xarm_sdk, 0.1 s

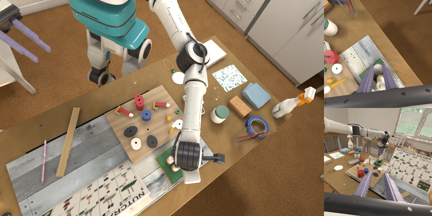R 427 44 337, 6 91 -40, 100 -6 0, 40. L 480 643 122, -14 22 -97, 85 53 0, 26. Base. Camera 635 518 801, -43 -9 -90, -43 90 11
right.set_servo_cartesian([427.0, 44.1, 336.6, -179.3, -66.3, 85.7])
right.set_gripper_position(267)
left.set_servo_cartesian([479.5, 643.0, 121.7, -179.8, -15.0, 122.3])
left.set_gripper_position(175)
base.move(0.0, 0.0, 0.0)

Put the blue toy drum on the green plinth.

right.set_servo_cartesian([426.7, 43.9, 336.5, -179.3, -66.3, 85.7])
left.set_servo_cartesian([481.0, 644.8, 81.0, -180.4, -14.9, 121.9])
left.set_gripper_position(0)
base.move(-0.1, 0.0, 0.0)
